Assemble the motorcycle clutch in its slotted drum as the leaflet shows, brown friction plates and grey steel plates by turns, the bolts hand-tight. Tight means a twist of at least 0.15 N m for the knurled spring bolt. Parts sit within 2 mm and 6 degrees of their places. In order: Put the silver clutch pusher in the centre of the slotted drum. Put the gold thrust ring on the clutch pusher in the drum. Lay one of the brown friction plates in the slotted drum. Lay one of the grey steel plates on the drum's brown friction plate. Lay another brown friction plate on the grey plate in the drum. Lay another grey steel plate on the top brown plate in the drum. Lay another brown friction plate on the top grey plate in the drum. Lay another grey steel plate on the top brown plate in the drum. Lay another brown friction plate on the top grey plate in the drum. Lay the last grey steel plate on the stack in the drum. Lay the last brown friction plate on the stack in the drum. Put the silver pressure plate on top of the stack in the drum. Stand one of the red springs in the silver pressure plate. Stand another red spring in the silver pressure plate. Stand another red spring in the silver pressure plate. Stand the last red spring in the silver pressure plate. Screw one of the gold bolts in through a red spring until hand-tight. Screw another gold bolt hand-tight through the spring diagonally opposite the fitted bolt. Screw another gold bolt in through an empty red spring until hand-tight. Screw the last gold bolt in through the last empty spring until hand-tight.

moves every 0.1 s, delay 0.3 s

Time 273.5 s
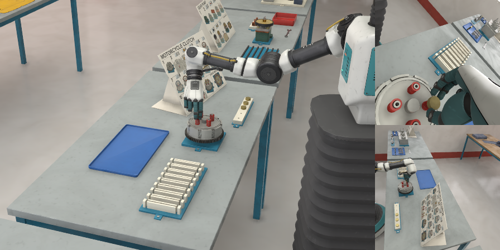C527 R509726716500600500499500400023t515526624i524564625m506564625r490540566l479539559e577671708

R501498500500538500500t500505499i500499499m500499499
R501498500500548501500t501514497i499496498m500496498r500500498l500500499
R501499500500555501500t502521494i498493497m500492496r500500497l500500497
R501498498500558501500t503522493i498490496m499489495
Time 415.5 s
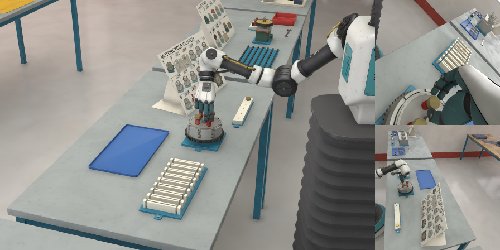C527 R520726713500600500490500401021t514528625i524564625m506564625r490540563l479539556e593686712

R502499499500519500500i500495500m500500499
R502499500500531500500t501505499i500498499m500498499
R501499500501545500500t502513497i499495498m500493498r500500498l500501499
R500499499501556500500t502520494i498492497m499488496r500500497l500500497
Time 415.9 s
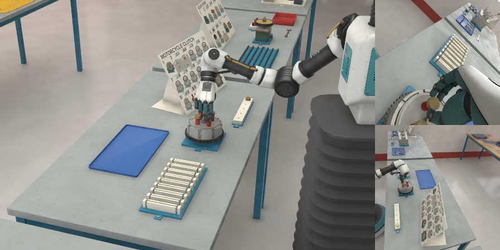C527 R520726712500600500480500402020t514526625i524561626m506561625r490540566l479539559e595688713

R500499499500561500500t502523493i498489497m499487495l501500497
R500498499500562501500t502521493i498489496r500500497l501501497
R500498499500560501500r500500497l501501497
R500499499501558501500i498490496
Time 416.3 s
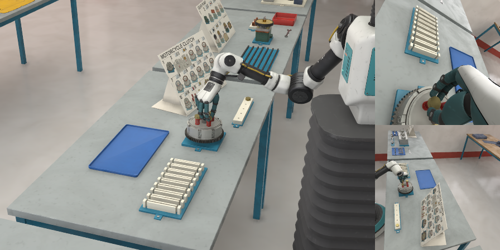C527 R520726713501600501426501432017t515529624i524560625m506561626r490540564l479539558e609695715

R500499499501558500500m500487494r500500497l500500498
R501499499501559499500m500489495l500500498
R501499499501560499500
R501499499501562499500m499487494r500501498l500501498
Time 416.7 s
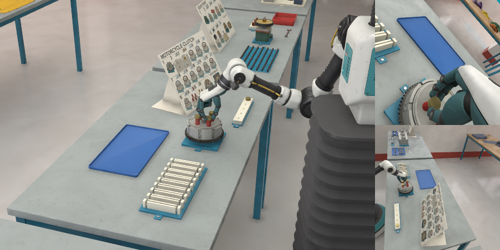C527 R520726713499600499400499506016t514529624i524559625m506561626r490540561l479540554e617704701

R501499499501565499500
R501499499500565499500
R501499498500565499500r500501499l500501499
R501498498500566499500
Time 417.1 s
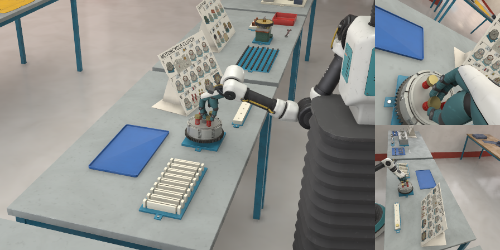C527 R520726713499600499437500577016t515529624i524559625m506561626r490540558l479540552e611705679

R502498498501551498500m500488495r500501499
R502499498501527499500
R502498498
R502498498499501500500t503514496i498494498m499489496r499501499
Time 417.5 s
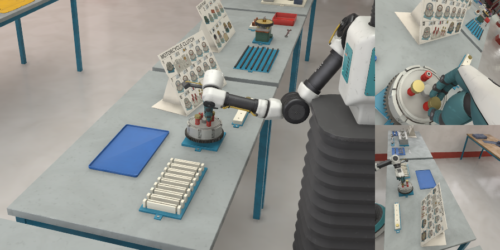C527 R520726713499600500518500598016t513529624i524559625m507561626r490541557l478541551e595696673

hold
Rt502517495i498492497m499488495
Rt500513497i499494498m499492497
R501498498500498500500t500504499i500498499m500498499
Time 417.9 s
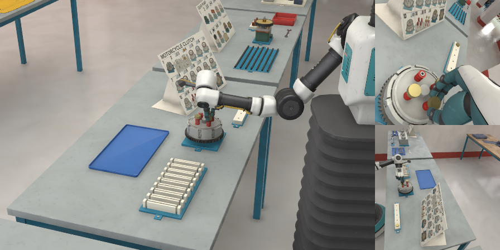C527 R520726713500600501531500595017t515529624i524560625m507561626r490542556l478542551e590692674

R501498498500495500500t499499500i500501500m500502500
R501498498500487500500t500497500i500503500m501504500
R500498498500477500500t499496500i500504500m500504500
R500499498500461500500
